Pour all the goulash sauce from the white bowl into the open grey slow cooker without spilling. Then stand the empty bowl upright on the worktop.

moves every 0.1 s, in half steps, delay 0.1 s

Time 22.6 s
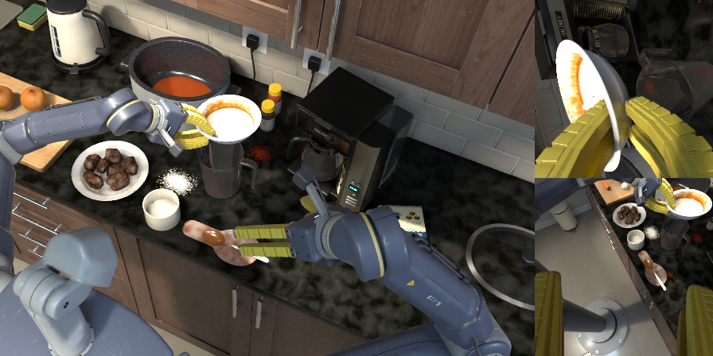C553 R508709385448566554581518555110e591738346 L477777485573562530447578467004e356775479

L562532401512520503500
L567540408506520501500e575532502
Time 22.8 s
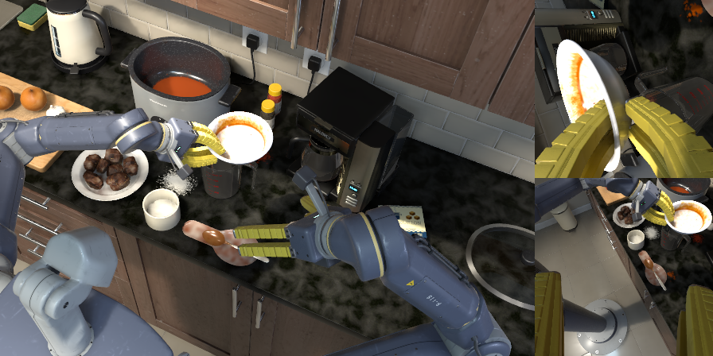C553 R507709385448566554581518555110e591738346 L482779477573562529444579473004e360775480

L570546413502520500500
L577548418500520500500
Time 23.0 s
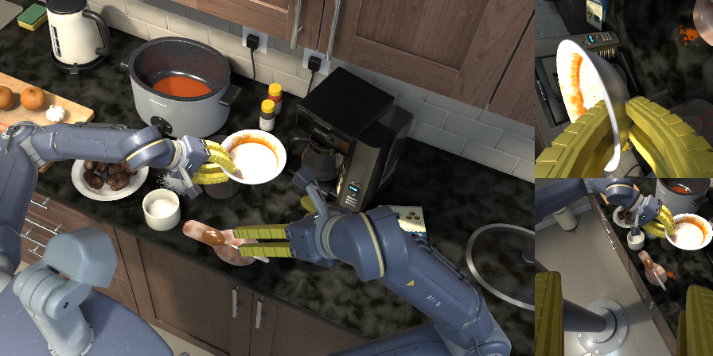C553 R507709385448566555581518555110e591738346 L490784467575562524442578479004e368778480

L582546424498520500500
L587544429498520500500
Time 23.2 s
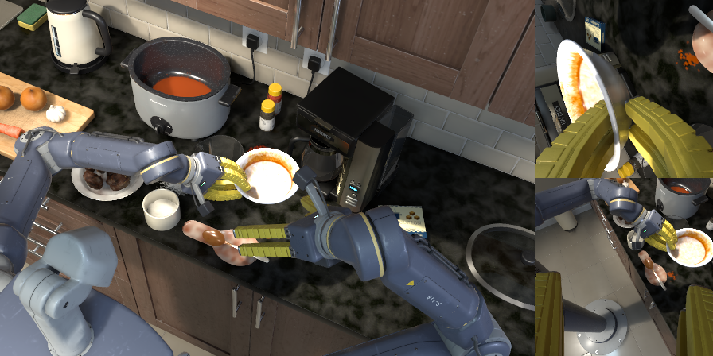C553 R508709385448566555581518555110e591738346 L501791457576562517440578484004e382784479

L591542432498520500500
L594538434498520500500e592538473
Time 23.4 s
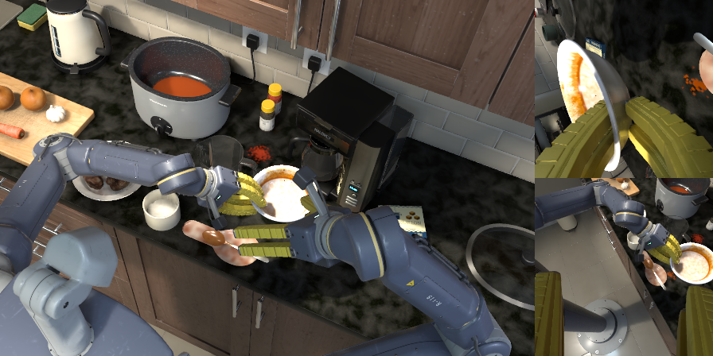C553 R507709385448566555581518555110e591738346 L508794451577563512439578487004e386786478

L596536435498518498500
L596536435497518497500
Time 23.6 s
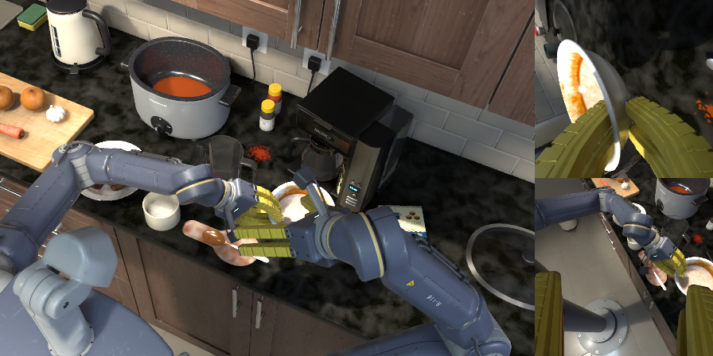C553 R508709385448566555581518555110e591738346 L518799444577563506437577491004e397789476

L596536437498518500500
L595538439498516500500
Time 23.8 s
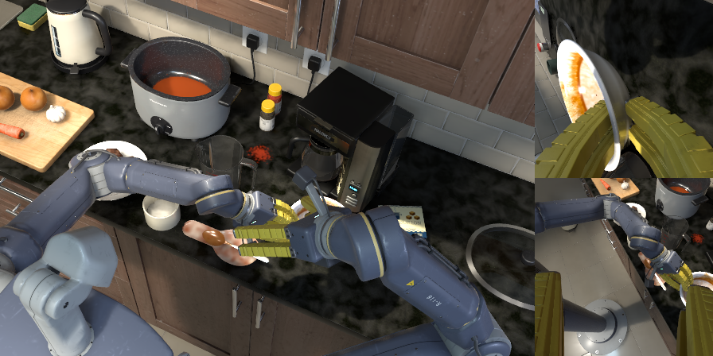C553 R507709385448566555581518555110e591738346 L532804435577564499436577495004e412793470

L597538439498514498500
L595542439498514498500e583528446
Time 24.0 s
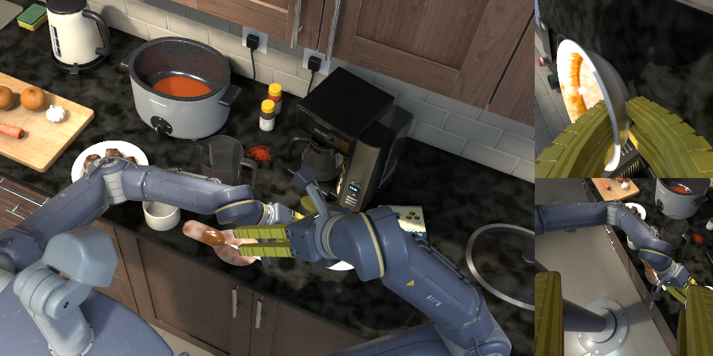C553 R508709385448566555581518555110e591738346 L542808428577564494436577498004e421795466

L592546442498514500500e578528443
L582552450498512500500e565528445
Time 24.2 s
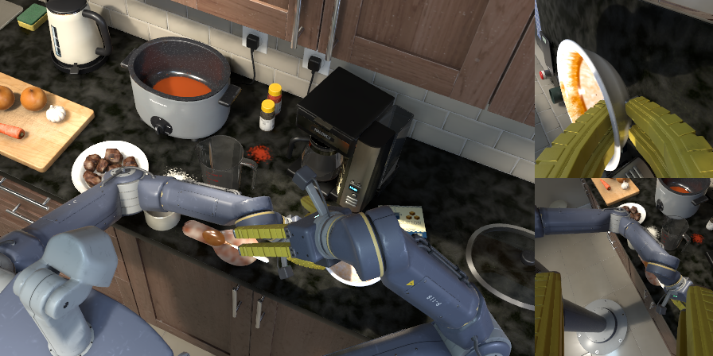C553 R508709385448566555581518555110e591738346 L550812423576564491436577501004e426797463

L566554461498510498500
L540546478498506498500
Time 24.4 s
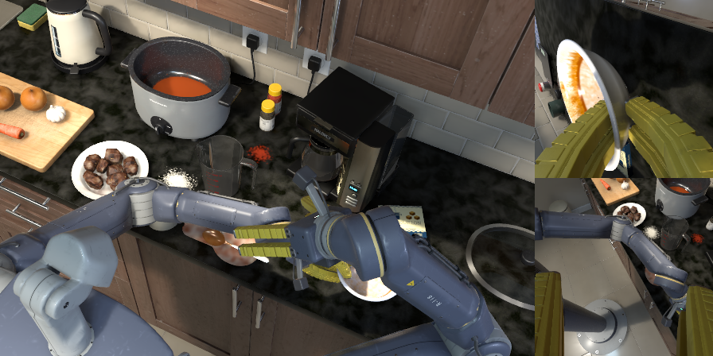C553 R508709385448566555581518555110e591738346 L559818418576564487436576503004e434799456

L518534492498504498500
L506516501
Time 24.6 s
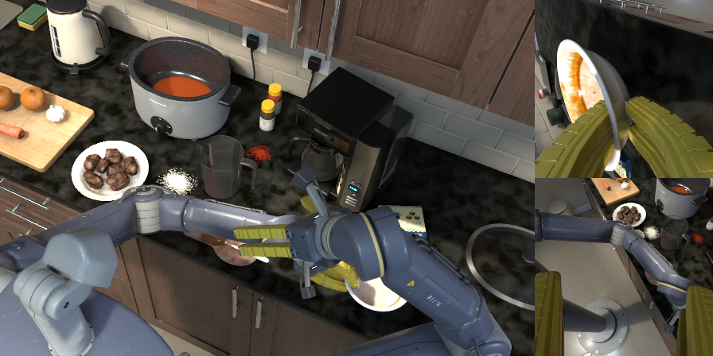C553 R508709385448566555581518555110e591738346 L562823416575564485436577504004e437802452

hold
hold
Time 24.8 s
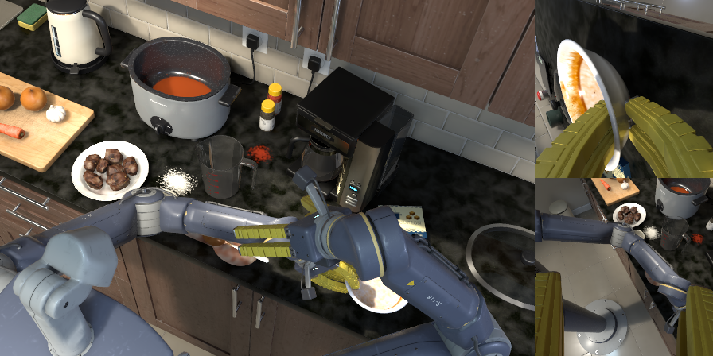C553 R508709385448566555581518555110e591738346 L563824416576564484436577505004e437803452

hold
L498506500500500498500
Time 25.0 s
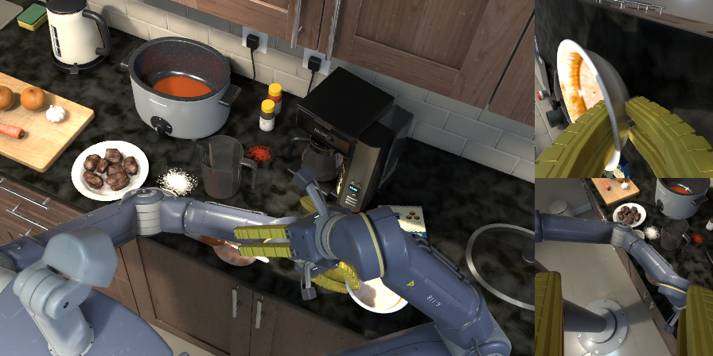C553 R508709385448566555581518555110e591738346 L563824416576564484436577505004e437803452

L498516498501500496500
L500524498503500495500
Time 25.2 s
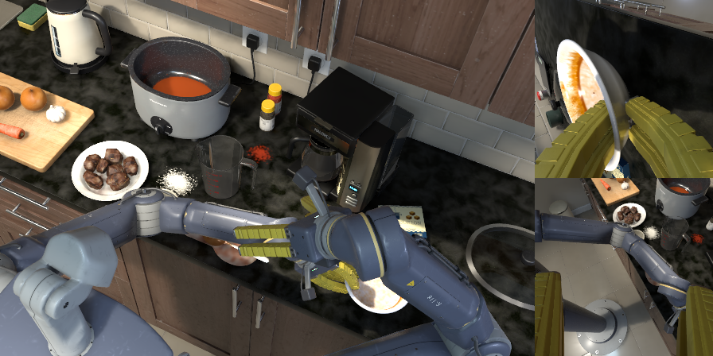C553 R508709385448566555581518555110e591738346 L562825416576563484437577505004e437803451

L500528500505500495500
L500526500
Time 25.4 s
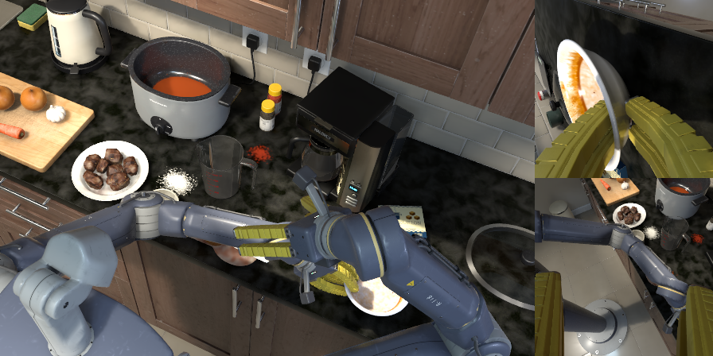C553 R508709385448566555581518555110e591738346 L563829415577562486438578507004e436806450

L498520500
L500512500
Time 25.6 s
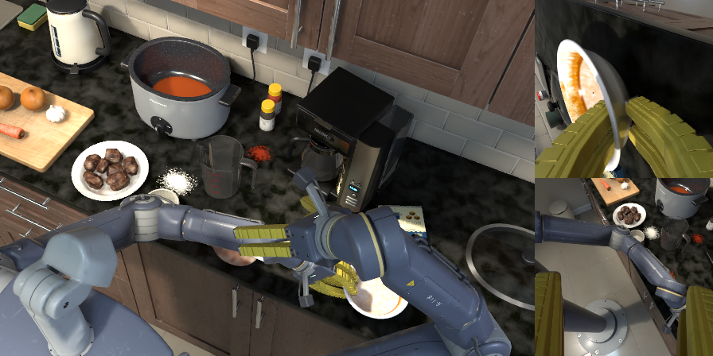C553 R508709385448566555581518555110e591738346 L562831415577562486438578507004e436808449

L500510500500500500524
L500506498
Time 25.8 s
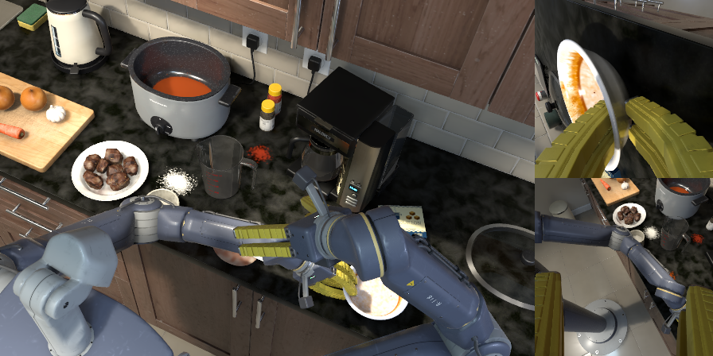C553 R508709385448566555581518555110e591738346 L563832415577562486438578507004e435808449

hold
hold
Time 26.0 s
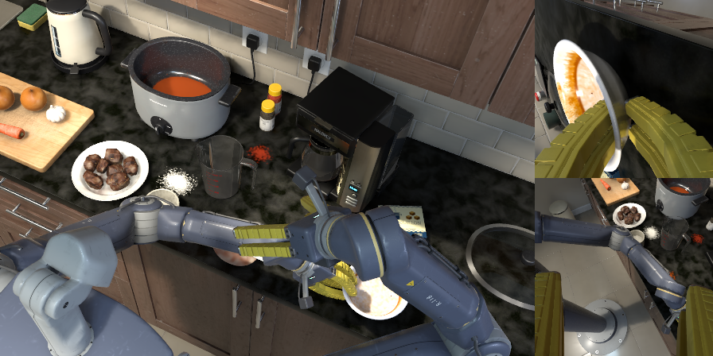C553 R507709385448566555581518555110e591738346 L562833415577562486438578507011e435808449

hold
hold
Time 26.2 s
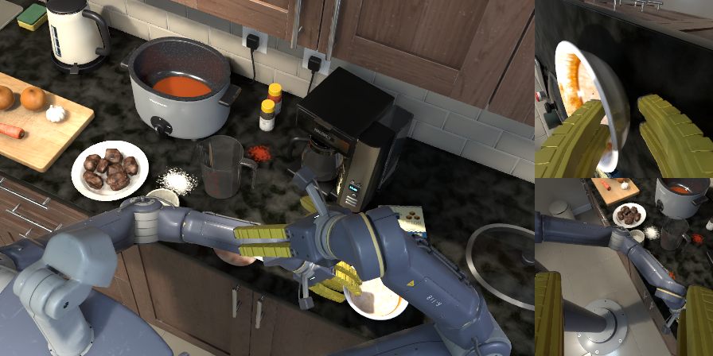C553 R508709385448566555581518555110e591738346 L563833415577562486438578507031e436808449

hold
hold
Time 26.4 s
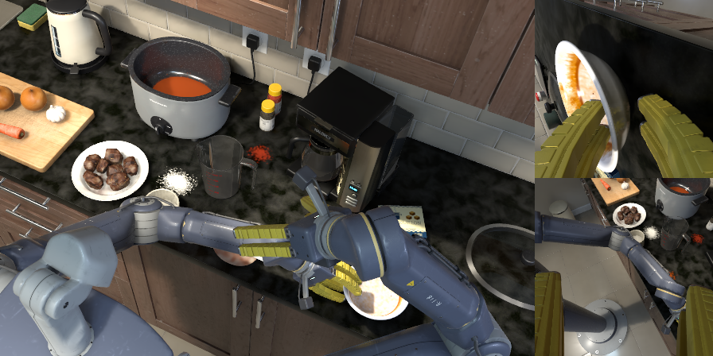C553 R508709385448566555581518555110e591738346 L563833415577562486438578507031e435808449

L491490502
L483478504
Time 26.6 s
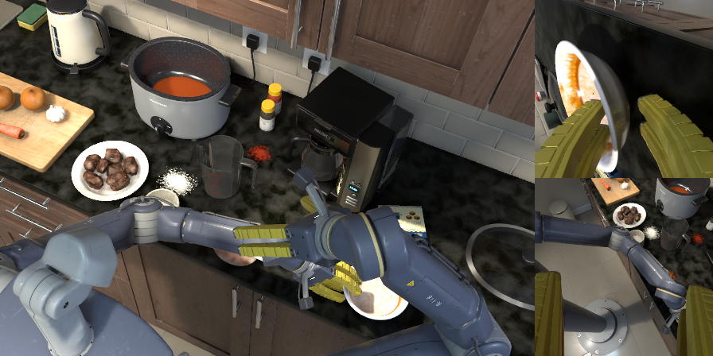C553 R508709385448566555581518555110e591738346 L562833415577562486438578507031e435808449

L472460506
L463446508500500500540e478482528
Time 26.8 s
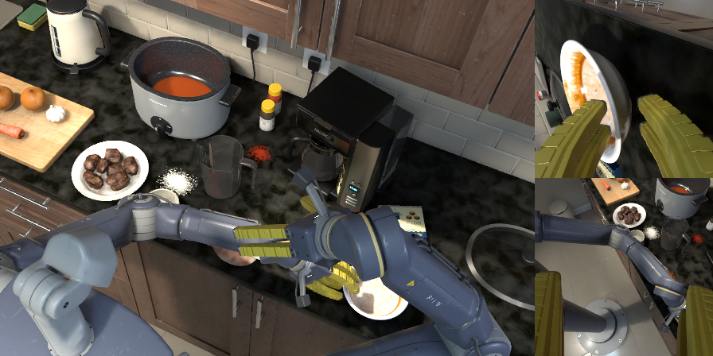C553 R507709385448566555581518556110e591738346 L560830416577562486438578507031e434807451

L453428508500500500540
L445416510500500500540
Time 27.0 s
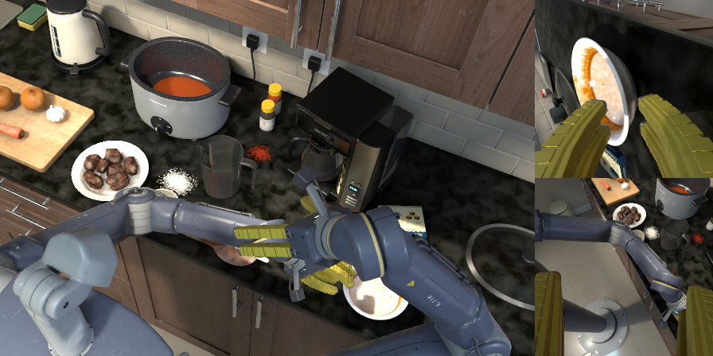C553 R508709385448566555581518556110e591738346 L555823417577562486438578507031e432805454

L446414511500500500540
L453422508500500502540
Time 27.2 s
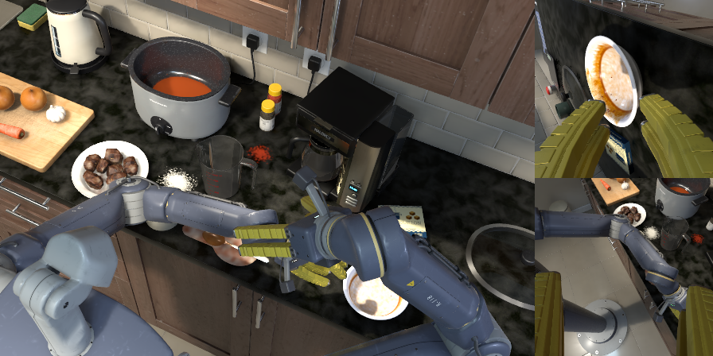C553 R507709385448566555581518556110e591738346 L548811418578562487439579507045e427799461

L466442505498500502535
L481464504
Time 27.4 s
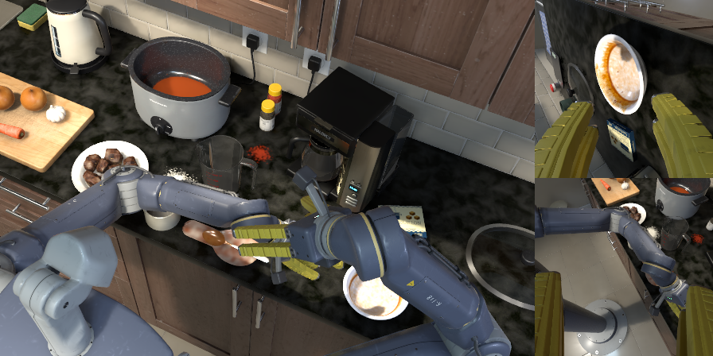C553 R508709385448566555581518556110e591738346 L544804419577562486438578506071e425794464

L491484502
hold
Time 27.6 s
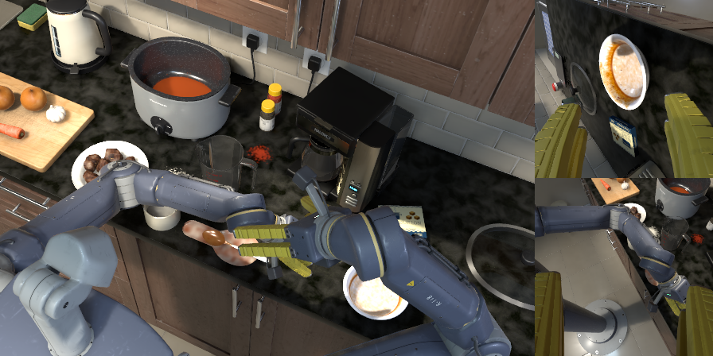C553 R507709385448566555581518555110e591738346 L543802419577562486438578506081e425793465

hold
hold
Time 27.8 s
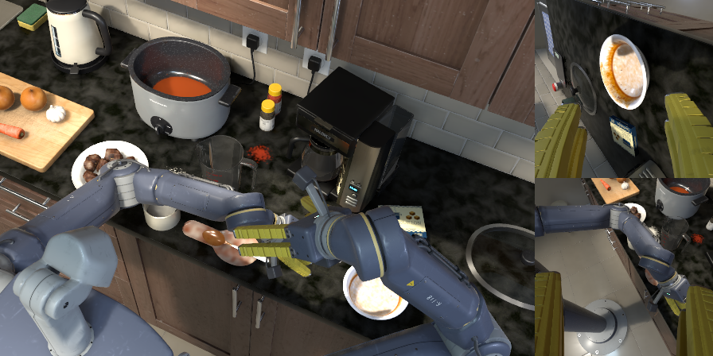C553 R508709385448566555581518555110e591738346 L543802419577562486438578506081e425793465

hold
hold
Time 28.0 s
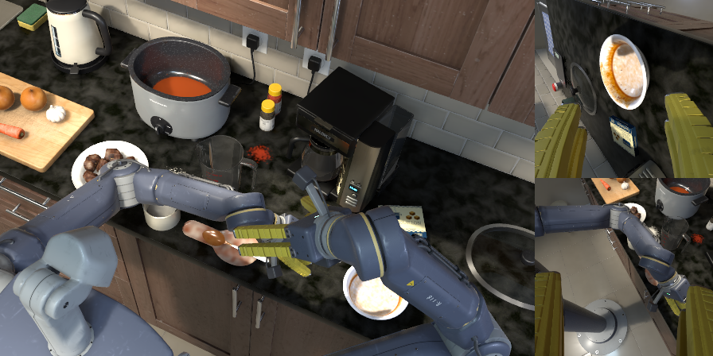C553 R508709385448566555581518555110e591738346 L543802419577562486438578506081e425793465

hold
hold
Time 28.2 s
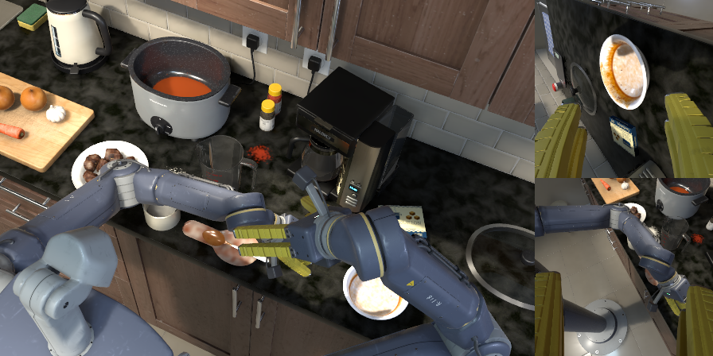C553 R508709385448566555581518555110e591738346 L543802419577562486438578506081e425793465

hold
hold
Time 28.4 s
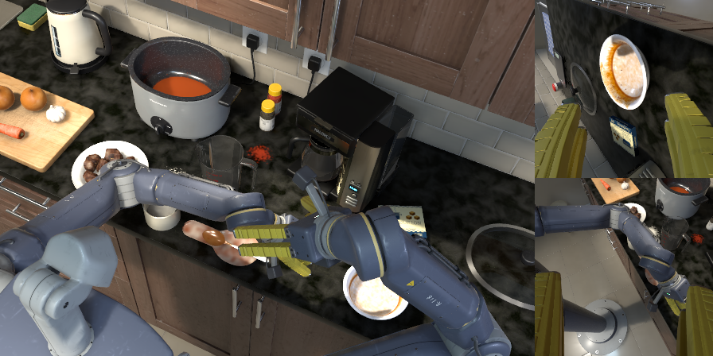C553 R508709385448566555581518555110e591738346 L543802419577562486438578506081e425793465

hold
hold
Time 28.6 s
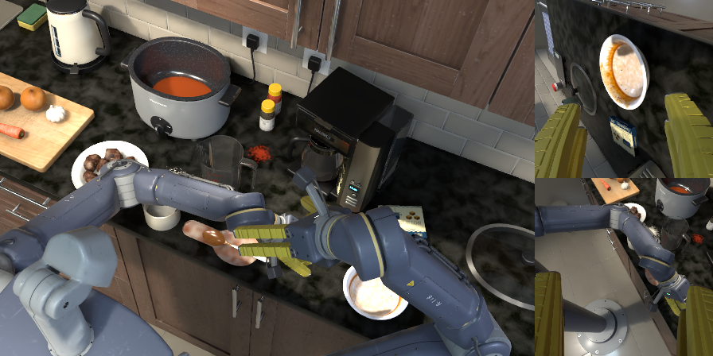C553 R508709385448566555581518555110e591738346 L543802419577562486438578506081e425793465

hold
hold
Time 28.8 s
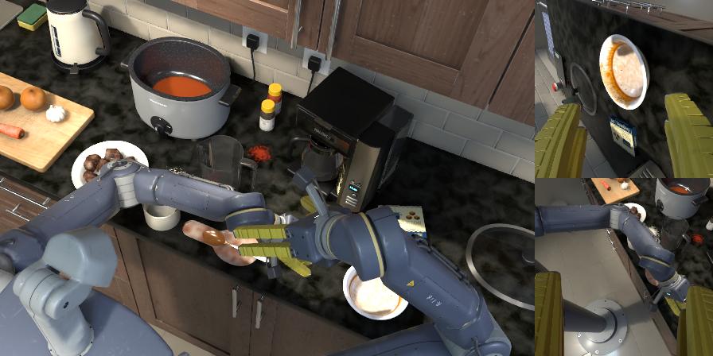C553 R508709385448566555581518555110e591738346 L543802419577562486438578506081e425793465

hold
hold
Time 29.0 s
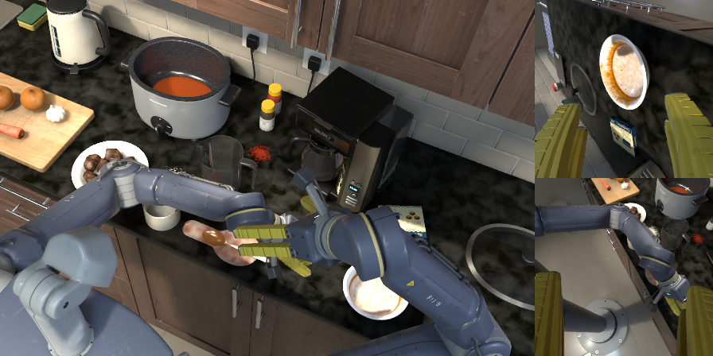C553 R508709385448566555581518555110e591738346 L543802419577562486438578506081e425793465

hold
hold
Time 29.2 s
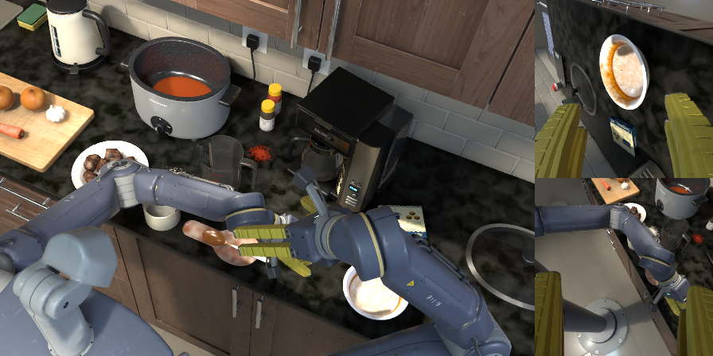C553 R508709385448566555581518555110e591738346 L543802419577562486438578506081e425793465

done
